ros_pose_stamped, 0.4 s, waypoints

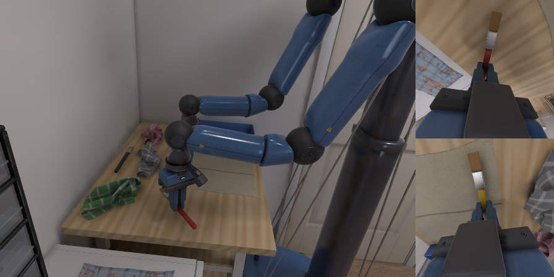R 519 -67 44, 0 -1 -100, 100 -9 1, 12. L 533 202 57, 1 0 -100, -82 -57 -1, 12. Base. Camera 480 828 583, -3 -90 -44, -100 0 6
right_pose: {position: {x: 0.5192, y: -0.0669, z: 0.0436}, orientation: {x: 0.740, y: 0.673, z: 0.000, w: 0.004}}
right_gripper: {position: 0.0120}
left_pose: {position: {x: 0.5328, y: 0.2016, z: 0.0573}, orientation: {x: -0.887, y: 0.461, z: -0.004, w: 0.003}}
left_gripper: {position: 0.0120}
base: {forward: 0.0000, left: 0.0000, turn_left: 0.000}

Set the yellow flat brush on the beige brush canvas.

right_pose: {position: {x: 0.5028, y: -0.0725, z: 0.0386}, orientation: {x: 0.740, y: 0.673, z: -0.001, w: 0.004}}
right_gripper: {position: 0.0087}
left_pose: {position: {x: 0.5131, y: 0.1912, z: 0.0570}, orientation: {x: -0.816, y: 0.578, z: -0.003, w: 0.002}}
left_gripper: {position: 0.0088}
base: {forward: -0.0001, left: 0.0000, turn_left: 0.000}
